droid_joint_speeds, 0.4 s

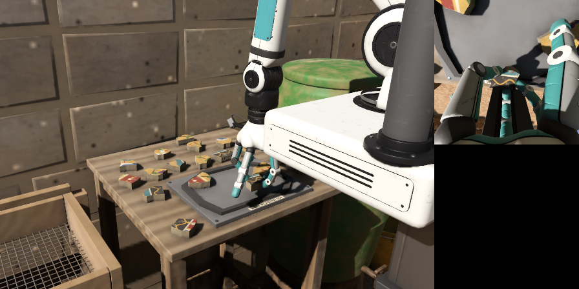R joints -10 28 144 1 8 147, 353 54 62, 0 0 -100, -75 -66 0, 36, tips 0 -25 147, 102 -33 138, 15 21 147, -16 22 147, -103 -34 138. Torso joints 790. Base. Camera -282 618 488, 76 -53 -37, -57 -82 1

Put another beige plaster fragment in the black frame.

[0.00, 0.04, -0.01, -0.01, -0.03, -0.05, 0.87, 0.000, 0.000, 0.000, 0.000, 0.000, 0.000, 0.000, 0.000, 0.000, 0.000, 0.000, 0.000, 0.000, 0.000, 0.000, 0.000, 0.000, 0.000, 0.000]
